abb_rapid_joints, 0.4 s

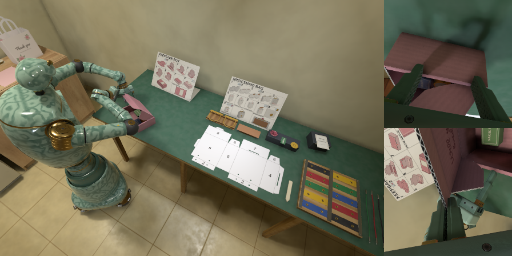R joints 78 14 -80 123 58 -110 34, 468 64 225, 73 35 -58, -62 0 -78, 2. L joints 84 40 -93 87 123 -63 -35, 530 117 78, 1 -55 -84, 100 1 0, 70. Torso joints 306. Base. Camera 206 -1000 1109, 41 47 -78, 78 -63 3
T_ROB_R: MoveAbsJ [78.2,13.7,-80.4,123.0,57.9,-110.1,33.7], vmax, fine, tool0;
T_ROB_R: g_MoveTo 1.9;
T_ROB_L: MoveAbsJ [84.4,40.1,-93.2,86.9,123.5,-63.3,-35.2], vmax, fine, tool0;
T_ROB_L: g_MoveTo 69.7;
Set_torso [305.6];
Set_base [0.0,0.0,0.0];

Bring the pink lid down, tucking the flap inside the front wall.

T_ROB_R: MoveAbsJ [74.2,14.1,-91.3,125.4,32.7,-110.4,35.9], vmax, fine, tool0;
T_ROB_R: g_MoveTo 0.0;
T_ROB_L: MoveAbsJ [84.2,39.5,-93.9,86.4,122.5,-63.2,-34.6], vmax, fine, tool0;
T_ROB_L: g_MoveTo 70.1;
Set_base [-0.1,-0.1,0.0];
